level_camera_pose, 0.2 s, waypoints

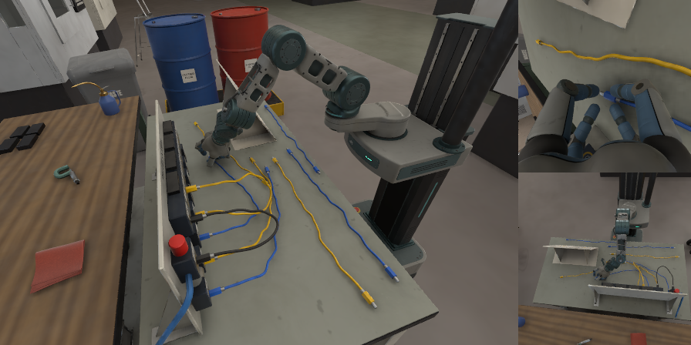R -232 601 834, -41 78 48, -18 45 -88, 33, tips 0 -26 158, 26 0 157, 0 26 157, -26 0 157. Base. Camera 632, -4 65 76, 100 6 0
R442650458459578548482545412033t500500500i500500500m500500500r500500500 B500500500

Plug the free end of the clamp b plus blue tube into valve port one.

R442651459459578548482545412031t500502500i498500500m500498500r502500500
